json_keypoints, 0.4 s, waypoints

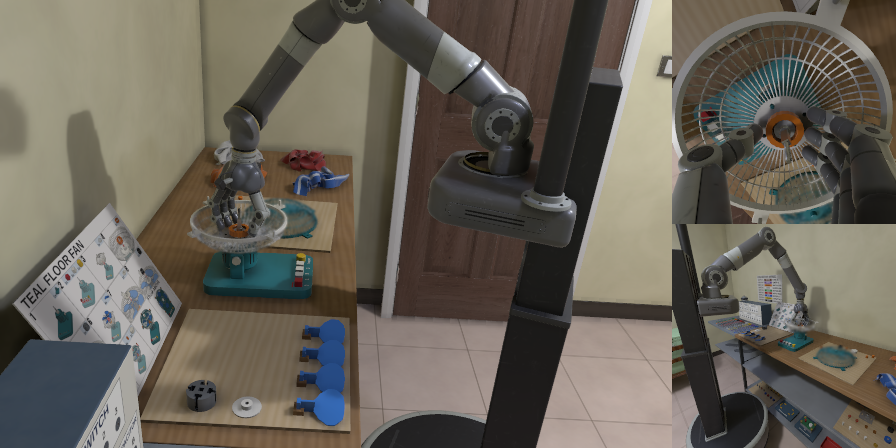R 655 60 162, 6 1 -100, 99 -15 6, 57, tips 0 -41 176, 30 38 178, 0 39 178, -30 38 178. Base. Camera -50 1240 805, 32 -85 -42, -93 -37 6
{"arm": {"points": [648.1, 58.1, 281.6, 617.3, 65.7, 159.7, 693.0, 54.0, 164.0], "thumb": [0.0, -40.9, 175.8], "index": [30.3, 38.2, 177.8], "middle": [0.0, 39.1, 178.4], "ring": [-30.3, 38.2, 178.0]}, "base": [0.0, 0.0, 0.000]}

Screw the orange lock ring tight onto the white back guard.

{"arm": {"points": [653.3, 51.5, 281.4, 628.8, 32.0, 159.4, 684.4, 83.9, 163.7], "thumb": [0.0, -41.1, 175.8], "index": [30.3, 39.1, 177.6], "middle": [0.0, 39.3, 178.5], "ring": [-30.3, 38.1, 178.3]}, "base": [0.2, 0.0, 0.000]}
